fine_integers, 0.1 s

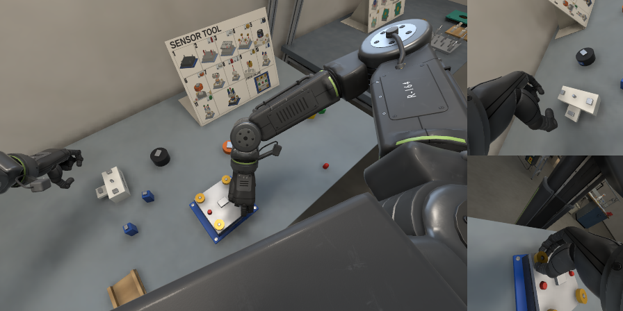R 270 -130 65, 1 0 -100, -90 44 -1, 19, tips 14 24 104, 20 55 105, 5 55 105, -8 33 50, -18 33 45. L 491 256 132, 0 0 -100, -92 40 0, 20, tips 14 -17 90, 14 -62 92, 5 -36 62, -9 -34 55, -18 -32 50. Base. Head -23 57. Camera 118 -28 584, 50 -21 -84, -39 -92 0
27047,-13002,6546,-16609,26613,-111,1904,1384,2366,10406,2037,5520,10524,505,5539,10460,-779,3336,5004,-1750,3305,4499,49142,25613,13194,-17194,26288,-21,1963,1366,-1690,9010,1386,-6199,9159,531,-3627,6205,-850,-3401,5523,-1803,-3235,4964,0,0,0,-3987,9983

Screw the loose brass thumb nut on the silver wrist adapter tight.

27019,-13018,6627,-7828,30339,-49,404,1536,4272,9727,1857,4548,10243,484,4732,10112,-879,3436,4804,-1750,3405,4399,49143,25666,13165,-17190,26275,-17,2025,1364,-1609,9065,1456,-6182,9126,532,-3628,6215,-857,-3397,5499,-1746,-3240,4903,-1,4,-3,-3983,9983
